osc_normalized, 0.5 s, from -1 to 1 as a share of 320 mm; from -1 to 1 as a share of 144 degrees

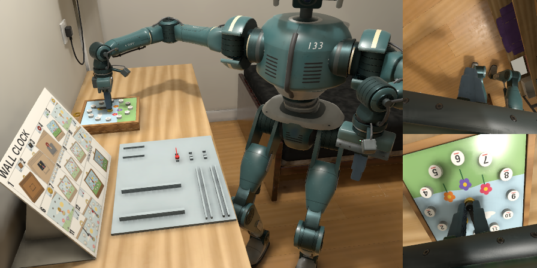R 271 -652 64, 1 0 -100, 80 60 0, 13. L 421 261 147, -1 0 -100, -8 -100 0, 0. Base. Camera 1197 288 690, -74 -43 -52, -48 87 -3

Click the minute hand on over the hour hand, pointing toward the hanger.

[-0.001, 0.000, 0.014, 0.000, 0.000, 0.000, 0.53, 0.000, 0.000, 0.000, 0.000, 0.000, 0.000, 1.00, 0.000, 0.000, 0.000]
